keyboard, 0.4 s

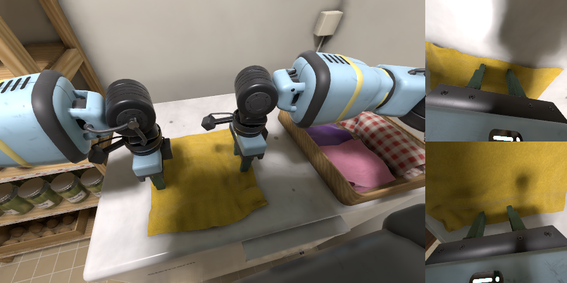R 75 377 273, 0 100 0, -20 0 98, 45. L -131 377 226, 0 100 0, -23 0 97, 45. Base. Camera 391, 0 74 67, 100 0 0

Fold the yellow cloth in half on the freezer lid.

R> f1 s1 x5 L> f2 s1 x4
